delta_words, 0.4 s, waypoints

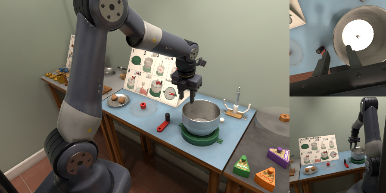R 132 442 669, 6 99 16, 76 6 -64, 39. Base. Camera 1390, -6 53 85, 99 11 0

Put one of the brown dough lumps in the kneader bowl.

R left 98 down 11 away 76 tipaway 5 ccw 24 tipright 1 open 16 B500500500
